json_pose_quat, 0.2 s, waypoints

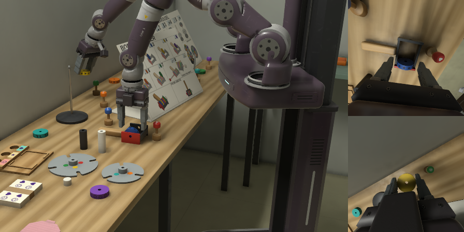R 637 -376 131, 35 -22 -91, -69 -72 -9, 49. L 447 28 58, 0 0 -100, -93 36 0, 65. Base. Camera 461 1453 643, -10 -93 -36, -100 9 2
{"right": {"position": [0.637, -0.376, 0.131], "rotation": [0.037, 0.905, -0.370, 0.207], "gripper": 0.049}, "left": {"position": [0.447, 0.028, 0.058], "rotation": [0.001, 0.567, -0.824, -0.001], "gripper": 0.065}, "base": [0.000, 0.000, 0.000]}

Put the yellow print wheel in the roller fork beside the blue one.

{"right": {"position": [0.637, -0.372, 0.188], "rotation": [0.001, 0.914, -0.349, 0.209], "gripper": 0.045}, "left": {"position": [0.446, 0.029, 0.085], "rotation": [0.021, 0.576, -0.817, 0.025], "gripper": 0.067}}
